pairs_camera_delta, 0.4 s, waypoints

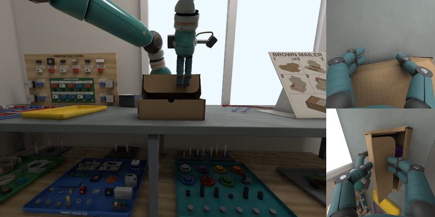R 61 -98 418, 3 71 70, -3 70 -71, 33, tips 0 -27 144, 12 23 146, -12 24 146. L 16 -43 566, 23 80 56, 96 -11 -25, 71, tips 0 45 145, 12 -43 147, -12 -44 147. Base. Head 2 8. Camera 897, 0 -99 -14

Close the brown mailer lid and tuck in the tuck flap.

R: position x=+0 y=+18 z=-3 rotation rx=+10.4 ry=+0.0 rz=-0.4 grip=-17 thumb thumb_x=+0 thumb_y=+5 thumb_z=+0 index index_x=+0 index_y=-4 index_z=+0 middle middle_x=+0 middle_y=-4 middle_z=+0 | L: position x=+0 y=+0 z=+0 grip=+1 thumb thumb_x=+0 thumb_y=+1 thumb_z=+0 index index_x=+0 index_y=+0 index_z=+0 middle middle_x=+0 middle_y=+0 middle_z=+0 | base forward=+0 left=+0 turn_left=+0.0 | head pan=-0.1 tilt=+0.0
